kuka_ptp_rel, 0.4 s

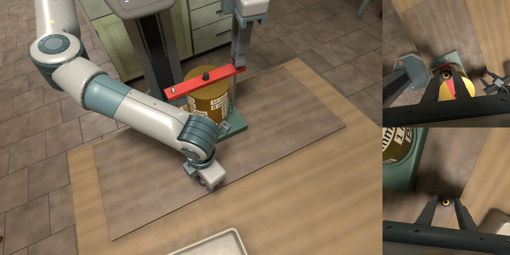R joints 85 4 -101 50 -87 78 -61, 754 -24 39, 0 0 -100, 96 30 0, 47. L joints 105 36 -89 107 -76 95 152, 565 155 285, 0 0 -100, 98 -18 0, 30. Torso joints 678. Base. Camera 944 -65 644, -53 9 -84, 33 94 -10

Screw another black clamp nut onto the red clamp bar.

R: PTP_REL {A1 -0.28, A2 -0.11, A3 -0.07, A4 -0.25, A5 -0.12, A6 -0.21, A7 -0.10}
L: PTP_REL {A1 -0.71, A2 0.21, A3 -0.24, A4 0.40, A5 -0.73, A6 -0.51, A7 0.07}
L: GRIP(0.0)
